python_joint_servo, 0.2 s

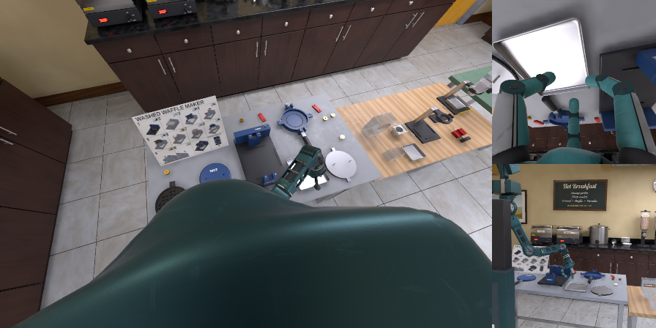R joints 57 18 82 -28 -80 -99, 319 -403 110, 28 -6 -96, 66 74 15, 52, tips 0 -42 153, 26 15 153, -26 15 153. Torso joints 812. Base. Camera 88 -18 885, 41 -13 -90, -30 -95 0
arm.servo_j([0.993, 0.314, 1.423, -0.483, -1.388, -1.725])
arm.gripper.move(0.052)
arm.move_thumb(0.000, -0.042, 0.153)
arm.move_index(0.026, 0.015, 0.153)
arm.move_middle(-0.026, 0.015, 0.153)
torso.move(0.812)
base.move(0.000, 0.000, 0.000)

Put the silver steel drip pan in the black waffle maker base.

arm.servo_j([1.162, 0.309, 1.361, -0.351, -1.187, -1.946])
arm.gripper.move(0.040)
arm.move_thumb(0.000, -0.030, 0.153)
arm.move_index(0.022, 0.012, 0.152)
arm.move_middle(-0.022, 0.012, 0.153)
